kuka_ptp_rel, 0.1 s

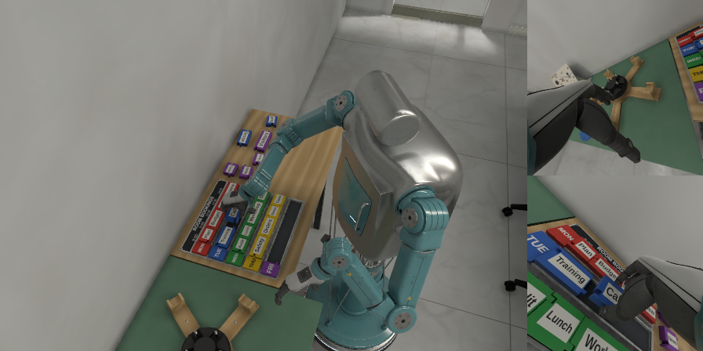R joints 38 34 -57 100 10 -89 85, 492 -234 56, -1 0 -100, 82 -57 -1, 29, tips 14 17 124, 15 76 125, 7 45 62. L joints 20 27 -10 140 22 -110 29, 402 238 227, 0 0 -100, -100 0 0, 96, tips 15 12 123, 21 -106 124, 4 -106 125. Torso joints 374. Base. Camera 656 804 1450, -18 -64 -75, -96 29 -2

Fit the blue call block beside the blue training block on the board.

R: PTP_REL {A1 0.21, A2 -0.56, A3 -0.07, A4 -0.54, A5 -0.13, A6 -0.23, A7 0.01}
R: GRIP(13.6)
L: PTP_REL {A1 -0.02, A2 0.02, A3 0.05, A4 -0.07, A5 0.04, A6 0.07, A7 -0.04}
